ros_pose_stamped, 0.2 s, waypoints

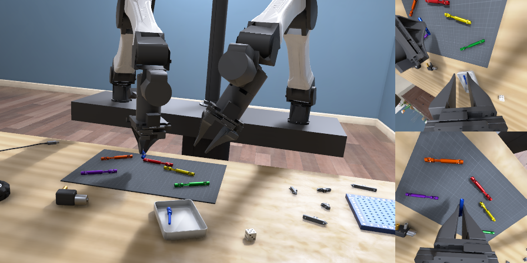R 409 -81 56, -1 0 -100, -59 81 0, 8. L 487 87 115, 21 -44 -87, -15 87 -48, 26. Camera 1239 241 361, -94 -21 -27, -24 97 7
right_pose: {position: {x: 0.4088, y: -0.0813, z: 0.0559}, orientation: {x: 0.308, y: -0.951, z: -0.001, w: 0.005}}
right_gripper: {position: 0.0079}
left_pose: {position: {x: 0.4869, y: 0.0871, z: 0.1152}, orientation: {x: -0.099, y: 0.962, z: -0.239, w: 0.087}}
left_gripper: {position: 0.0258}

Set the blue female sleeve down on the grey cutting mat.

right_pose: {position: {x: 0.4111, y: -0.0692, z: 0.0165}, orientation: {x: 0.305, y: -0.952, z: -0.001, w: 0.008}}
right_gripper: {position: 0.0000}
left_pose: {position: {x: 0.4121, y: 0.1126, z: 0.1474}, orientation: {x: -0.036, y: 0.923, z: -0.383, w: 0.028}}
